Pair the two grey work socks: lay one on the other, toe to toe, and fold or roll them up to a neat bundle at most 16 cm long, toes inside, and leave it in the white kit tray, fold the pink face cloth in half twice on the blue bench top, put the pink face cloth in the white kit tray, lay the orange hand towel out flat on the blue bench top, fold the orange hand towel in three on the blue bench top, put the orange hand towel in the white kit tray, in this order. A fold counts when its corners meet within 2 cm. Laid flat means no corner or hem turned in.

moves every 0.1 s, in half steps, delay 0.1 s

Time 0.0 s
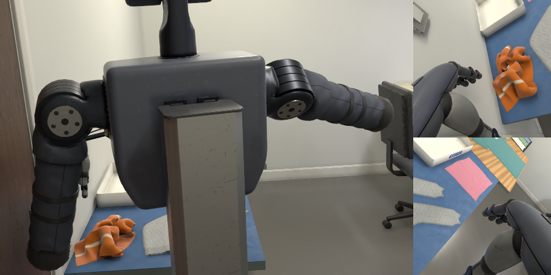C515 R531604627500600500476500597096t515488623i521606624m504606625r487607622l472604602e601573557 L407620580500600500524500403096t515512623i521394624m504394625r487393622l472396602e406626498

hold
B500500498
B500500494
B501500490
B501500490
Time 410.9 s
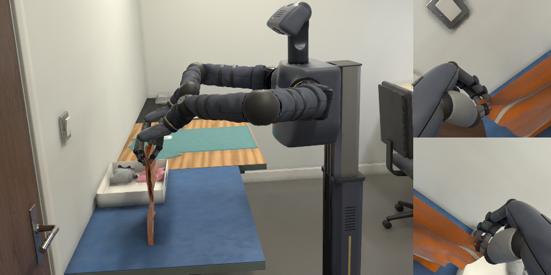C515 R442615679478598498403478492000t515543622i522556625m504555624r488552622l472554609e487569762 L443615624478598501597522495000t516459623i522446625m505446625r487449621l473447609e528564560

R441480498 L441480498t501487496
R443488499 L443486499499500502500
R444492500 L444492500m500503499l500501500
R444494500 L444494500t501487495i498510496m500504498r500501500
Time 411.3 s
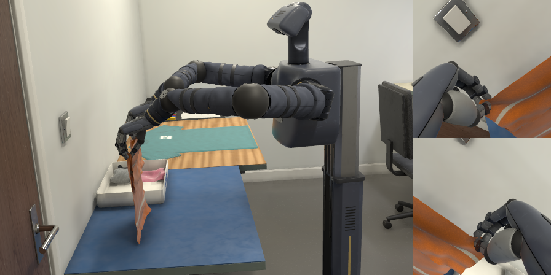C515 R428611678477597498403477492000t515543622i522556625m504555624r488552622l472554609e486568759 L430610624477597501597523495000t516458623i522445626m505445625r487450621l473447609e522563566

R445496498e495498481 L444496500
R445496498e494498478 L443496499l500501500
R444496500e494500475 L444496497501500503500i499511496
R444498500 L445496498
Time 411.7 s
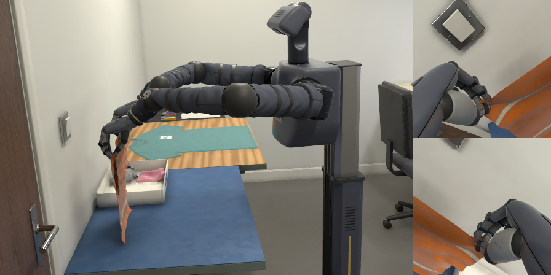C515 R416610678477597498403477493000t515543622i522556625m504555624r488552622l472554609e485568754 L417610623477597501597523495000t515458623i521445626m504446624r487451621l473449609e515563572

R446494501 L447496499m500504499
R454496499 L453496500
R472496500 L472496500
R493498500501500503500 Le496496507
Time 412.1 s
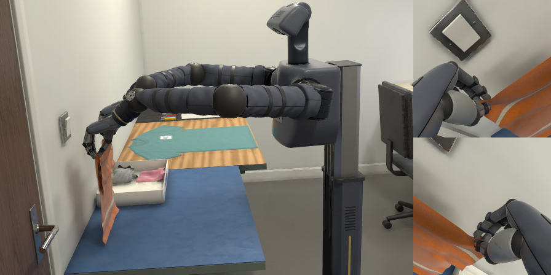C515 R405609678477597498403477492000t515543622i522556625m504555624r488552622l472554609e483569749 L406609623476597501597524495000t515458623i521445626m504446625r487451621l473449609e510565579

hold
hold
R500498500
hold
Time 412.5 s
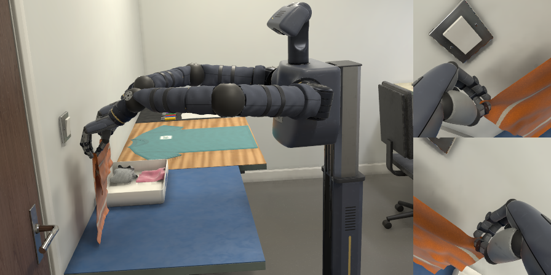C515 R405609678476597498403476492000t515543622i522556625m504555624r488552622l472554609e484569749 L406609623476597501597524495000t515458623i521445626m504446625r487451621l473449609e510564579

hold
hold
hold
hold
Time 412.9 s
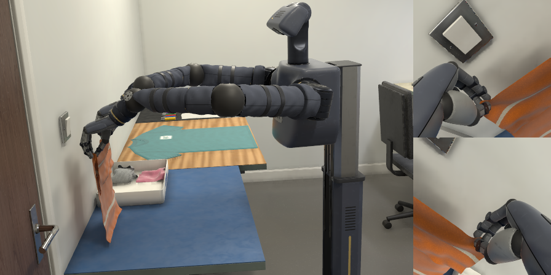C515 R405609678476597498403476492000t515543622i522556625m504555624r488552622l472554609e483569749 L406609623476597501597524495000t515458623i521445626m504446625r487451621l473449609e510564579

hold
hold
hold
hold
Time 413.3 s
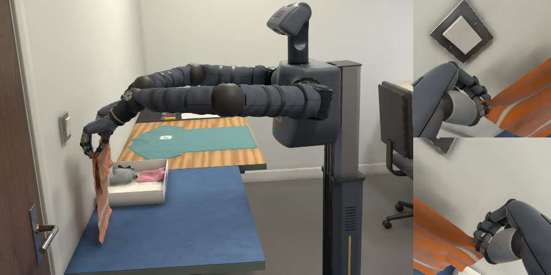C515 R405609678476597498403476492000t515543622i522556625m504555624r488552622l472554609e483569749 L406609623476597501597524495000t515458623i521445626m504446625r487451621l473449609e510564579

hold
hold
hold
hold
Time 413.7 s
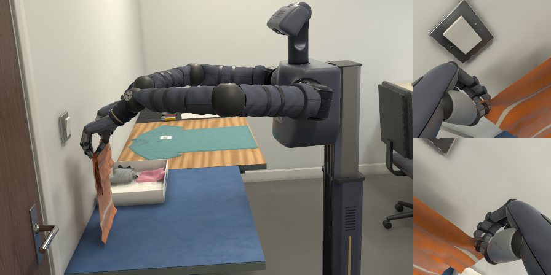C515 R405609678476597498403476492000t515543622i522556625m504555624r488552622l472554609e483569749 L406609623476597501597524495000t515458623i521445626m504446625r487451621l473449609e510564579

hold
hold
hold
hold
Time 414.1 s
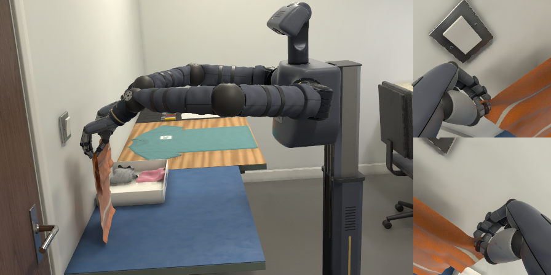C515 R405609678476597498403476492000t515543622i522556625m504555624r488552622l472554609e483569749 L406609623476597501597524495000t515458623i521445626m504446625r487451621l473449609e510564579

hold
hold
hold
hold
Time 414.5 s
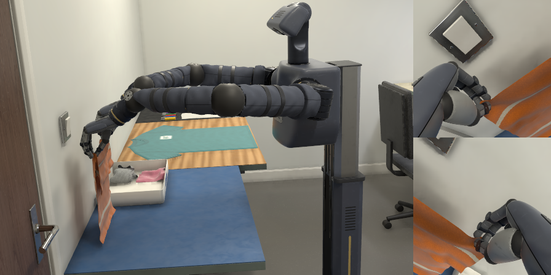C515 R405609678476597498403476492000t515543622i522556625m504555624r488552622l472554609e483569749 L406609623476597501597524495000t515458623i521445626m504446625r487451621l473449609e510564579

hold
hold
hold
R525496501 L525496501
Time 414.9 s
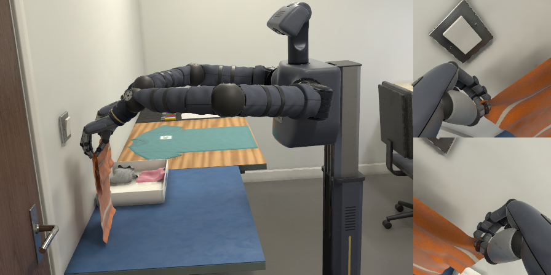C515 R405609678476597498403476492000t515543622i522556625m504555624r488552622l472554609e483569749 L406609623476597501597524495000t515458623i521445626m504446625r487451621l473449609e510564579

R552494503 L553494501
R580488503e511484541 L579488500500498500500e542484453
R597484504e512480542 L597486501e552482447
R606486504500500500500e512482539 L606488502e556484447
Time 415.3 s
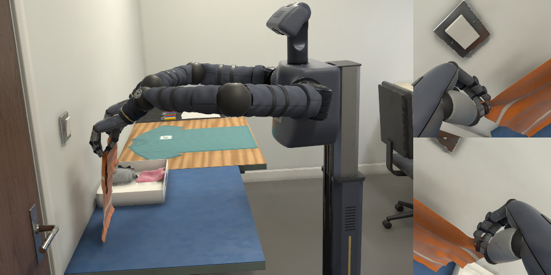C515 R417607678476597498403476492000t515543622i522556625m504555624r488552622l472554609e485567757 L419607624476597501597524496000t515458623i521445626m504446625r487451621l473449609e519561569

R606490504e511486532 L606492502
R602494504e509488524 L603494502
R600498503e508488518 L601496501
R598498502e506488510 L599500500
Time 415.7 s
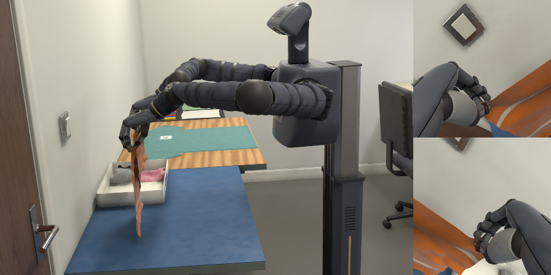C515 R440605679475597498403475492000t515543622i522556625m504555624r488552622l472554609e488564763 L442605624475597501597525496000t515458623i521445626m504446625r487451621l473449609e531560559

R598500502e503490506 L597500501
R598502502e500492496 L597502501
R594504502e498490492 L594504502
R578512502500500496500e496498486 L578512502500500496500
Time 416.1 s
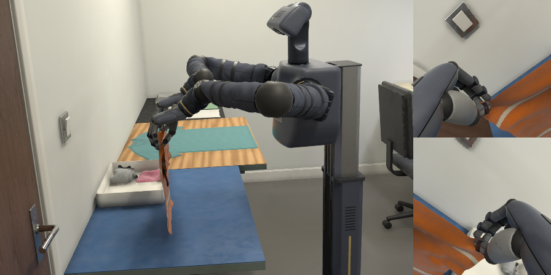C515 R462605680475597497403475493000t515543622i522556625m504555624r488552622l472554609e488562763 L463605625475597501597525496000t515458623i521445626m504446625r487451621l473449609e542561552

R553524501501500494500e494506490 L551522500500500493500
R497538501501500491500e498518496 L498538499499500490500
R444546500502500489500e498528511 L444548500500500488500t501486495
R417550500501500487500e499530513 L417550500498500487500
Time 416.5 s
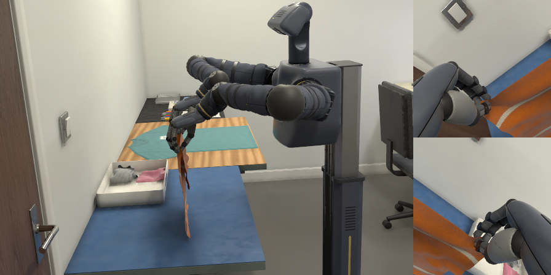C515 R468611679479598498402479493000t515543622i522556625m504555624r488552622l472554609e487566763 L469611625480598501598520496000t515458623i521445626m504446625r487451621l473449609e540563552

R412550500501500487500 L412548500498500487500
R412546500502500489500 L413544498500500488500i499512496m500504498r500501500l500501500
R413542498502500489500 L416542497501500491500
R413544498500500488500e493524484 L416544497499500490500
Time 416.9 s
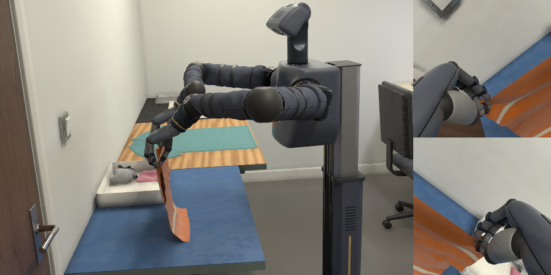C515 R449622679489599499401489492000t515543622i522556625m504555624r488552622l472554609e486572762 L451622624490599501599510496000t515458624i521445626m504446625r487451621l472449609e528565560

R415548499500500488500e493520480 L416546497500500488500m501504498
R417550500500500488500e492524474 L418548498500500488500t502485494e447516548
R421550500500500488500e490528469 L422550498499500490500e446516552
R428550500501500491500 L429548498499500490500e451518552
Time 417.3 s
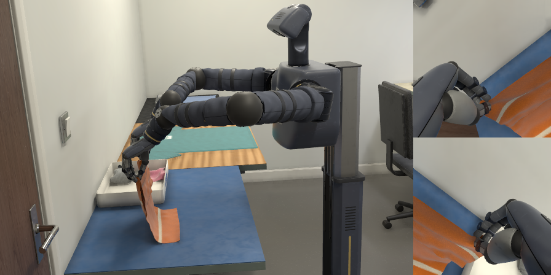C515 R432632679499600500400499493000t515543622i522556625m504555624r488552622l472554609e484577756 L433632624499600500600501495000t515459624i520445626m504447625r487452621l472450609e516569571

R436554499502500489500 L437552498500500488500
R440550500500500488500 L441548498500500488500
R447548499500500488500 L450550498499500490500
R456546500501500491500 L457546498499500490500
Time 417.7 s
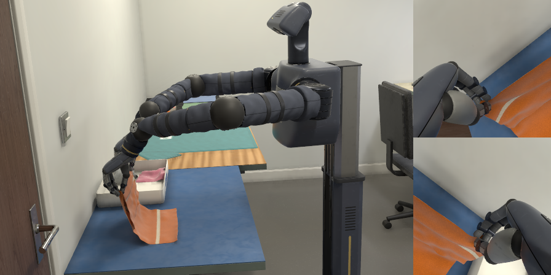C515 R419644678509600500401509493000t515543622i522556625m504555624r488552622l472554609e483583747 L420644623509600500600491495000t515459624i520445626m504447625r487452621l472450609e506576582

R465540500501500491500 L464538498499500490500
R478522501 L480522498
hold
R500498500
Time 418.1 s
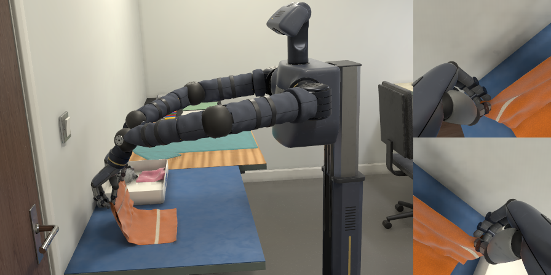C515 R412651678514599501401514493000t515543622i522556625m504555624r488552622l472554609e483587741 L414651623514599500599486495000t515459624i520445626m504447625r487452621l472450609e503581590

hold
hold
hold
R520502502500500504500 L521502500500498504500
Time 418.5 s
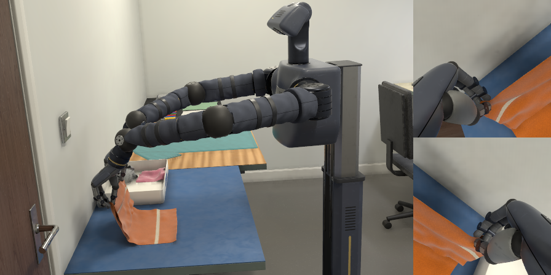C515 R413650678514599501401514493000t515543622i522556625m504555624r488552622l472554609e483587741 L414650623514599499599486495000t515459624i520445626m504447625r487452621l472450609e503581589

R543504502500498512500 L546502501500498512500
R560504505500498516500e506490557 L562504501500498516500e536476435
R567506504499498518500 L569506501501498519500
R571514505498500520500 L576514501501498519500
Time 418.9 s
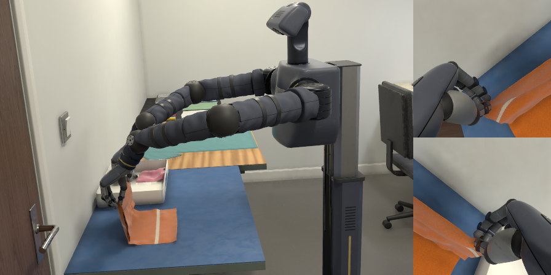C515 R420651678506600501401506492000t515543622i522556625m504555624r488552622l472554609e483586749 L422651623506600499600494497000t515459624i520445626m504447625r487452621l472450609e508578580

R577524503499500522500 L581522501501500522500
R577532503499498522500 L581532501500500523500
R575536502499498522500 L578536502501498522500
R571544502500500521500e509534512 L573544501501498522500e542546464
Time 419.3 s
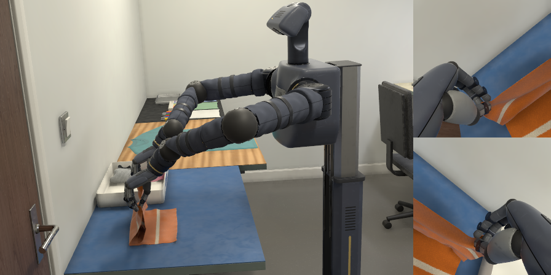C515 R438657679487599499401487491000t515543622i522556625m504555624r488552622l472554609e486592759 L440657624487599500599513497000t515459624i520445626m504447625r487452621l472450609e521583565

R563550502498498520500e510538503 L567550500500500521500
R556552500497498517500e511544502 L558552499500500516500
R550550502498498515500e513548498 L551552500500498516500
R543550502499498513500e511544493 L546550501501498514500
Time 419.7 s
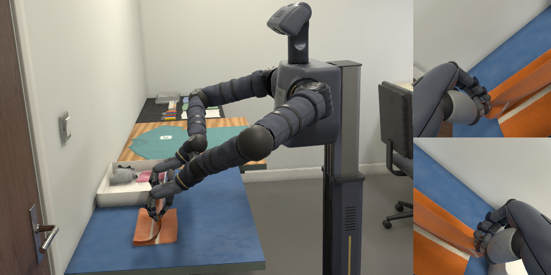C515 R451667679473596497404472490000t515543622i522556625m504555624r488552622l472554609e489601760 L454667624473596500596527498000t515458624i520445626m504447625r487452621l472450609e528594560

R534546501499500513500e511538490 L538546502502498513500
R527540502500500512500 L530540501500500512500
R521532500499500509500 L521532500499500509500
R511518502 L510518499500500504500
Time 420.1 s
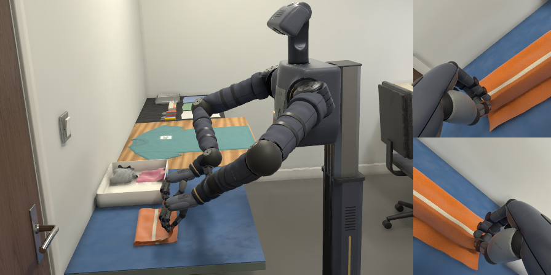C515 R458676679464593496408463490000t515543622i522556625m504555624r488552622l472554609e491609758 L461676625464593500593536499000t515458624i520445626m504446625r487452621l472450609e532602560

L503506499
hold
R500500500
R498496499 L498496499
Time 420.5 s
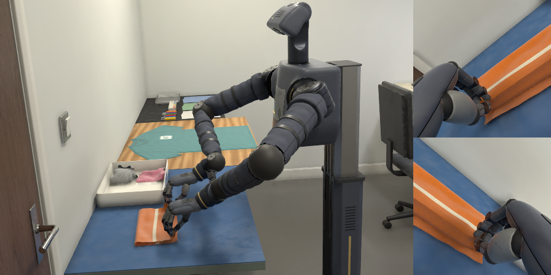C515 R459678679463593496408462490000t515543622i522556625m504555624r488552622l472554609e491610758 L462678625462593500593538499000t515458624i520445626m504446625r487452621l472450609e533603560

R491482499501500494500 L489482498499500495500
R479464500503500488500 L479464497500500488500
R469452498502498485500e485452510 L469452498500500484500
R462446498501498482500e483444509 L463446497499500481500
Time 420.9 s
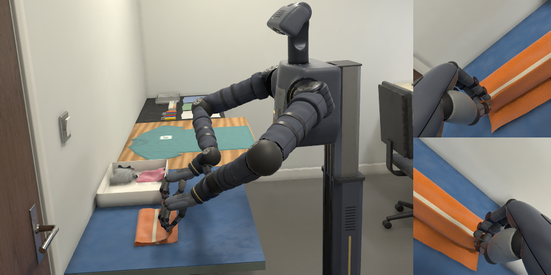C515 R455671679470595497405470489000t515543622i522556625m504555624r488552622l472554609e489603759 L458671624470595500595530499000t515458624i520445626m504446625r487452621l472450609e530597560

R452442499503500479500e485444505 L453442498500502479500
R444442500504500477500e487446502 L445442498500500477500
R438444499502500476500e489450496 L438444499498500476500
R434450498502500476500e488450488 L436450499498500476500
